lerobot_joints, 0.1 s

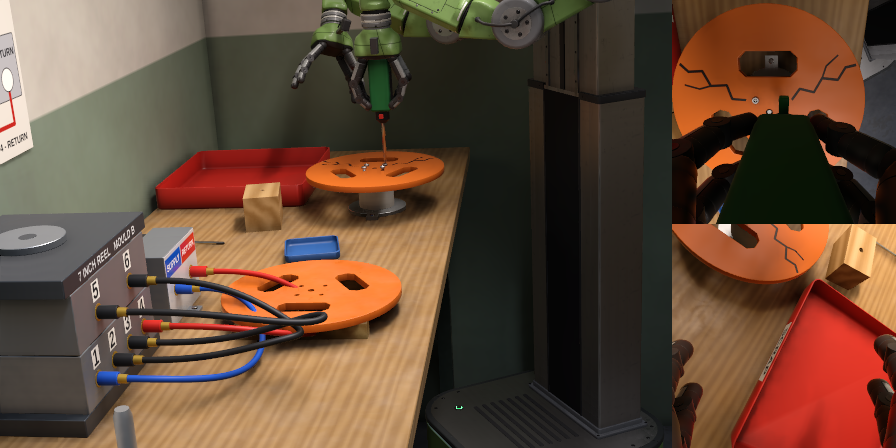R joints 53 -44 74 80 145 162 67, 340 -319 213, 32 47 -82, 94 -3 34, 126, tips 18 -74 147, 18 74 147, -18 74 147, -18 -74 147. L joints -45 -36 85 65 66 -154 78, 324 -47 221, -1 -1 -100, -85 53 1, 35, tips 19 25 146, 18 -26 146, -18 -25 146, -18 24 146. Torso joints 809. Base. Camera 1109 1875 617, -31 -90 -30, -93 35 -7
{"right_j1.pos": 53.0, "right_j2.pos": -43.8, "right_j3.pos": 74.1, "right_j4.pos": 80.4, "right_j5.pos": 145.1, "right_j6.pos": 161.6, "right_j7.pos": 67.3, "right_grip.pos": 100, "right_thumb_x.pos": 18.4, "right_thumb_y.pos": -73.8, "right_thumb_z.pos": 146.7, "right_index_x.pos": 18.4, "right_index_y.pos": 73.6, "right_index_z.pos": 146.7, "right_middle_x.pos": -18.4, "right_middle_y.pos": 73.6, "right_middle_z.pos": 146.7, "right_ring_x.pos": -18.4, "right_ring_y.pos": -73.7, "right_ring_z.pos": 146.7, "left_j1.pos": -44.6, "left_j2.pos": -35.9, "left_j3.pos": 85.4, "left_j4.pos": 65.2, "left_j5.pos": 65.7, "left_j6.pos": -153.6, "left_j7.pos": 77.9, "left_grip.pos": 28, "left_thumb_x.pos": 18.6, "left_thumb_y.pos": 24.7, "left_thumb_z.pos": 146.0, "left_index_x.pos": 18.4, "left_index_y.pos": -26.1, "left_index_z.pos": 145.9, "left_middle_x.pos": -18.4, "left_middle_y.pos": -25.2, "left_middle_z.pos": 145.9, "left_ring_x.pos": -18.4, "left_ring_y.pos": 23.8, "left_ring_z.pos": 145.8, "t1.pos": 808.9, "forward.pos": 0.0, "left.pos": 0.0, "turn_left.pos": 0.0}

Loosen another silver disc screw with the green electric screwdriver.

{"right_j1.pos": 53.0, "right_j2.pos": -43.7, "right_j3.pos": 73.9, "right_j4.pos": 80.4, "right_j5.pos": 145.1, "right_j6.pos": 161.6, "right_j7.pos": 67.4, "right_grip.pos": 100, "right_thumb_x.pos": 18.4, "right_thumb_y.pos": -73.8, "right_thumb_z.pos": 146.7, "right_index_x.pos": 18.4, "right_index_y.pos": 73.6, "right_index_z.pos": 146.7, "right_middle_x.pos": -18.4, "right_middle_y.pos": 73.6, "right_middle_z.pos": 146.7, "right_ring_x.pos": -18.4, "right_ring_y.pos": -73.6, "right_ring_z.pos": 146.7, "left_j1.pos": -44.6, "left_j2.pos": -35.1, "left_j3.pos": 83.0, "left_j4.pos": 66.3, "left_j5.pos": 64.3, "left_j6.pos": -152.0, "left_j7.pos": 76.5, "left_grip.pos": 16, "left_thumb_x.pos": 17.9, "left_thumb_y.pos": -11.1, "left_thumb_z.pos": 128.1, "left_index_x.pos": 18.4, "left_index_y.pos": 22.7, "left_index_z.pos": 117.1, "left_middle_x.pos": -18.4, "left_middle_y.pos": 23.2, "left_middle_z.pos": 117.2, "left_ring_x.pos": -18.4, "left_ring_y.pos": -22.7, "left_ring_z.pos": 118.0, "t1.pos": 808.9, "forward.pos": -0.1, "left.pos": 0.3, "turn_left.pos": 0.0}
